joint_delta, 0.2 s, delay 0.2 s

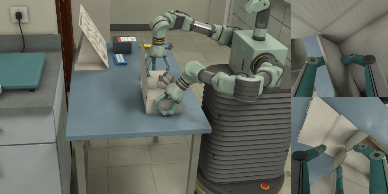R joints 106 13 -88 79 -117 118 115, 530 -19 86, 4 3 -100, -4 100 3, 79, tips 0 -47 146, 41 25 146, -42 24 147. L joints 108 51 -109 121 -145 82 -42, 565 246 21, 63 1 -77, -8 -99 -8, 7, tips 0 13 132, 6 -8 133, -7 -8 133. Torso joints 150. Base. Camera 852 1620 867, -14 -86 -49, -99 15 3

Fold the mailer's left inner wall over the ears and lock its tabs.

R491496488509485493513502t500501500i502499502m497500501 L487510499509478482511493t500496497i496508495m505507495 B500500500
